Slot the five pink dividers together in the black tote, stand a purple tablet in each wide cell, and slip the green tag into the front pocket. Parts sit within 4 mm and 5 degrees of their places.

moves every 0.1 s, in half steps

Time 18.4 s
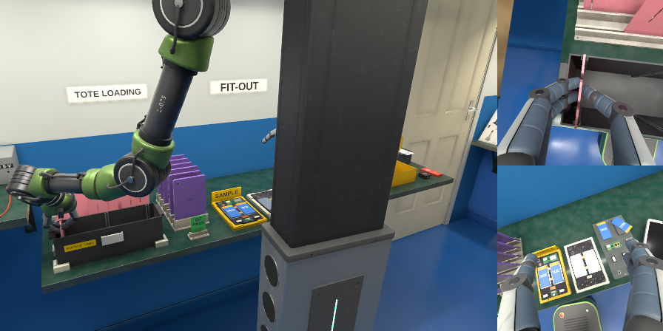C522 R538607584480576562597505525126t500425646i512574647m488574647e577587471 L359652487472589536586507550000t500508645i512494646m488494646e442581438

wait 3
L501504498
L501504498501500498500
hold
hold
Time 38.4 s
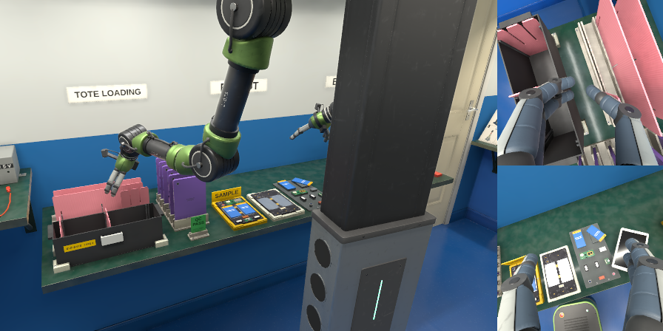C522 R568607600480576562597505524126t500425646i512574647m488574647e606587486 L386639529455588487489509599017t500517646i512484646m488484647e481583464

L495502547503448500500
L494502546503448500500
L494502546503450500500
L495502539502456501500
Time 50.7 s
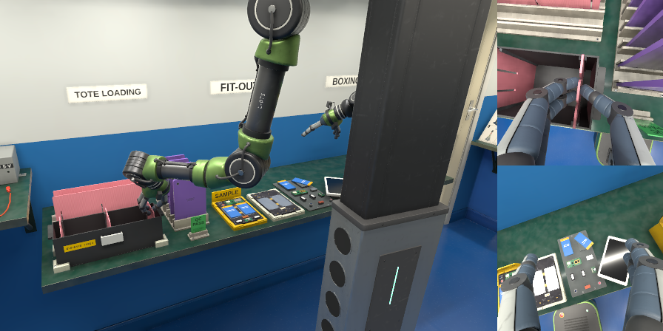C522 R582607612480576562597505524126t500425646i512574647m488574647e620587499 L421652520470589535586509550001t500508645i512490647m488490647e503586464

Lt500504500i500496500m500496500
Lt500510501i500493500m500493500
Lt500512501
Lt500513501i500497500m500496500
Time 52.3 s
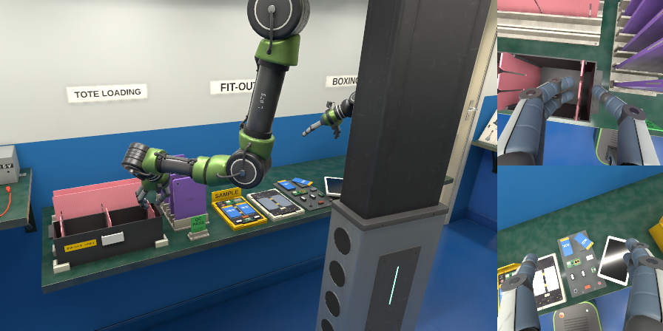C522 R582607612480576562597505524126t500425646i512574647m488574647e620587499 L421645520470589535586509550026t500527647i512483647m488483647e504586464

L480474509502466501500t500492499
L473482514502456501500t500492498
L472484516502452501500
L471484518502448501500
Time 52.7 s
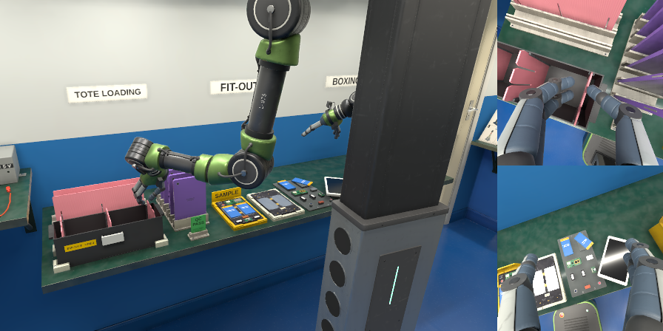C522 R582607612480576562597505524126t500425646i512574647m488574647e620587499 L416642522463589528572509569018t500519646i512483647m488483647e505587464

L471484518502448501500
L471484518502448501500t500499500
L471484518502448501500
L469484516502448501500
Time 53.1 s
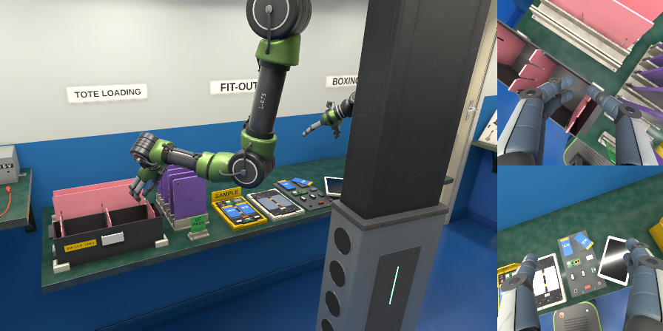C522 R582607612480576562597505524126t500425646i512574647m488574647e620587499 L411640525456588516550509586017t500518646i512483647m488483647e505587464

L468484518502448501500
L468486518502448501500
L467490519502448501500
L464494520502448501500
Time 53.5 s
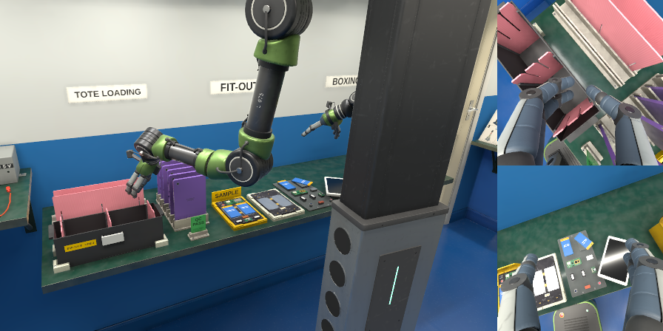C522 R582607612480576562597505524126t500425646i512574647m488574647e620587499 L406638527453588504524509597017t500518646i512483647m488483647e504586466

L463498521502448501500
L463502521502448501500
L461502523500448503500
L461502520500448503500
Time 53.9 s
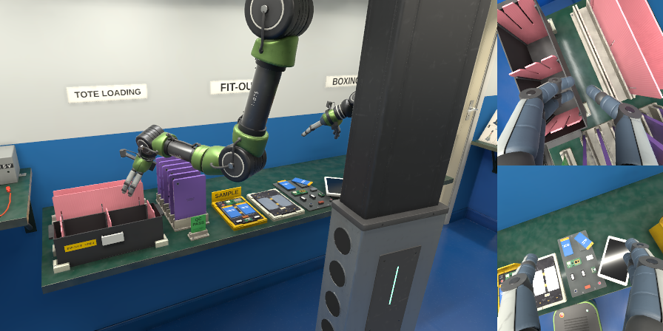C522 R582607612480576562597505524126t500425646i512574647m488574647e620587499 L399639531454588490496509600017t500518646i512483647m488483647e499585470

L460500522500448503500
L461502520502448501500
L463502521502448501500
L464502520502450501500
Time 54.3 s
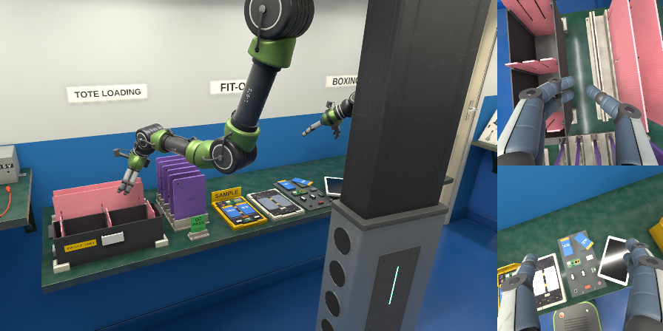C522 R582607612480576562597505524126t500425646i512574647m488574647e620587498 L394639533457588479472508596017t500518646i512483647m488483647e493582477

L468500518502456501500
L473500514502466501500
L483498509502478501500
hold
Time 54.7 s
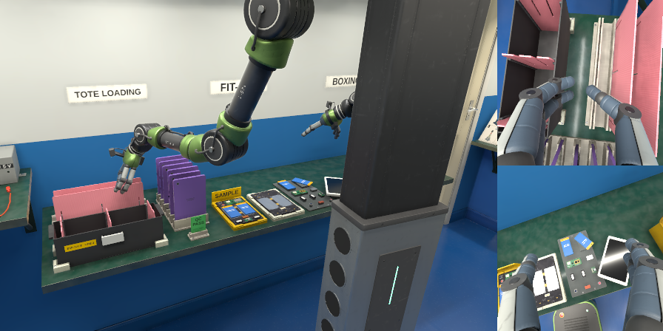C522 R581607612480576562597505524126t500425646i512574647m488574647e620587498 L389640536462588472452508588017t500518646i512483647m488483647e487579483

L500498500500494500500
L501498498
hold
hold
hold
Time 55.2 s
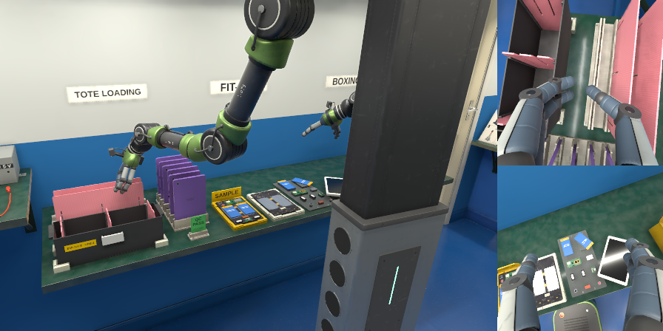C522 R582607612480576562597505524126t500425646i512574647m488574647e620587498 L389640536463588471450508586017t500518646i512483647m488483647e486579484

B503502500
B513506501
B527512501
B539517501
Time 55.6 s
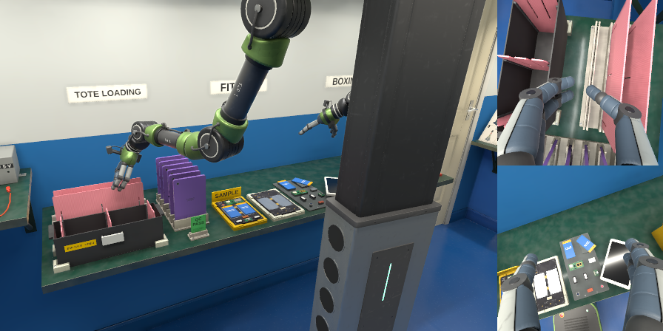C522 R577606616480575562597506524126t500425646i512574647m488574647e616587502 L385638540462588471450507586017t500518646i512483647m488483647e482579487

B543519501
B540518501
B531514501
B517507500
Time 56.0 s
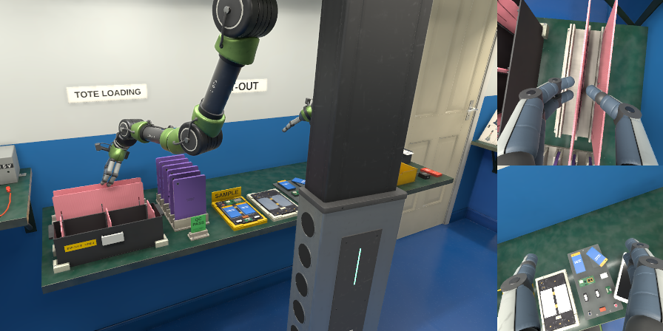C522 R562608631480576561597505525126t500425646i512574647m488574647e603587515 L370642554463588470450509586017t500518646i512483647m488484647e469579500

hold
hold
hold
hold
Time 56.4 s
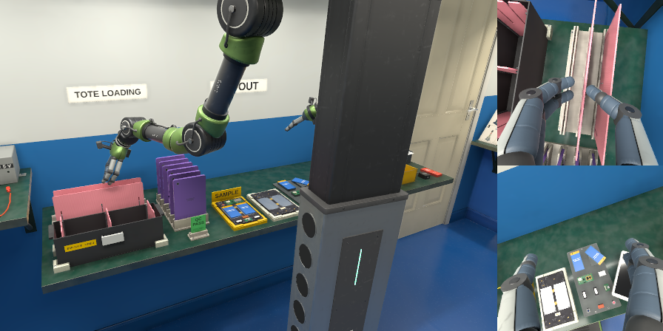C522 R566606627480575562597506525126t500425646i512574647m488574647e603587515 L373639551462588471450507586017t500518646i512483647m488484647e469579499

hold
hold
hold
hold
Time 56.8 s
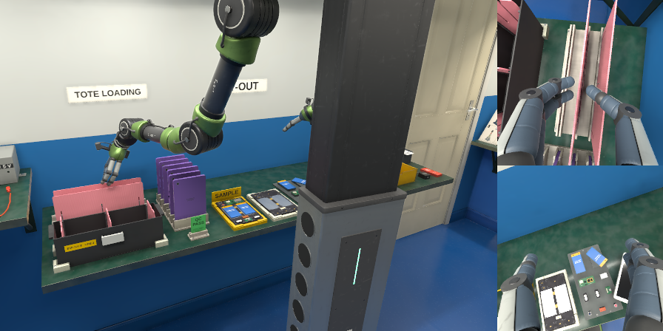C522 R563607630480576562597505525126t500425646i512574647m488574647e603587516 L371641553463588470450508586017t500518646i512483647m488484647e468578500

hold
hold
hold
hold
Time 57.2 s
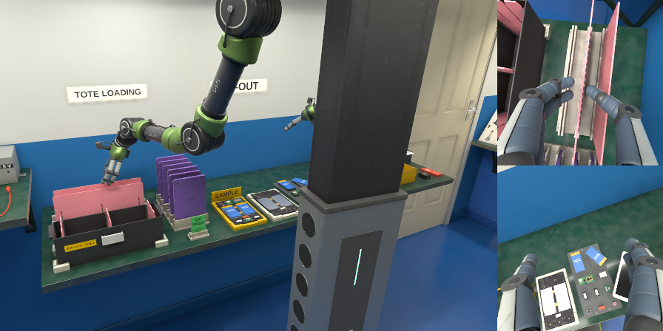C522 R564607628480576562597506525126t500425646i512574647m488574647e603587515 L372640552463588470450508586017t500518646i512483647m488484647e469579500

hold
L500510500
L502520497
R504498495 L504530495
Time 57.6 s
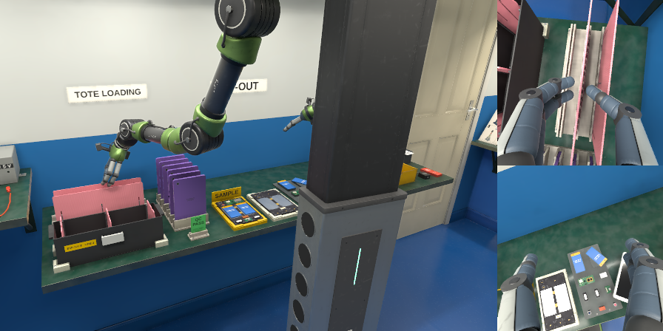C522 R564607629480576562597505525126t500425646i512574647m488574647e603587516 L371641552463588470450508586017t500518646i512483647m488484647e468579500

L504534498
L503536500
L502538501
L503536500
